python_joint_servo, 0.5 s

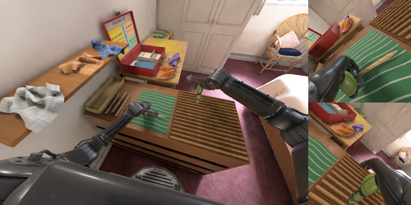R joints 72 37 -74 96 45 -76 58, 580 -147 868, 0 0 -100, 100 0 0, 96, tips 15 -12 123, 21 106 124, 4 106 125, -13 107 122, -28 104 102. L joints 17 22 -31 106 8 -73 32, 489 146 708, 4 0 -100, -100 7 -4, 1, tips 18 -34 106, 18 -57 108, 6 -44 64, -10 -43 57, -22 -41 52. Torso joints 352. Base. Head 12 50. Camera 98 16 1316, 63 13 -77, 21 -98 0
right.servo_j([1.262, 0.638, -1.284, 1.667, 0.792, -1.331, 1.013])
right.gripper.move(0.096)
right.move_thumb(0.015, -0.012, 0.123)
right.move_index(0.021, 0.106, 0.124)
right.move_middle(0.004, 0.106, 0.125)
right.move_ring(-0.013, 0.107, 0.122)
right.move_little(-0.028, 0.104, 0.102)
left.servo_j([0.289, 0.392, -0.549, 1.852, 0.140, -1.282, 0.561])
left.gripper.move(0.001)
left.move_thumb(0.018, -0.034, 0.106)
left.move_index(0.018, -0.057, 0.108)
left.move_middle(0.006, -0.044, 0.064)
left.move_ring(-0.010, -0.043, 0.057)
left.move_little(-0.022, -0.041, 0.052)
torso.move(0.352)
base.move(0.000, 0.000, 0.000)
head.move(0.208, 0.872)

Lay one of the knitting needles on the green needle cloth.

left.servo_j([0.276, 0.387, -0.559, 1.816, 0.130, -1.235, 0.556])
left.gripper.move(0.000)
left.move_thumb(0.018, -0.037, 0.105)
left.move_index(0.019, -0.054, 0.107)
left.move_middle(0.006, -0.045, 0.065)
left.move_little(-0.021, -0.041, 0.052)
head.move(0.206, 0.872)
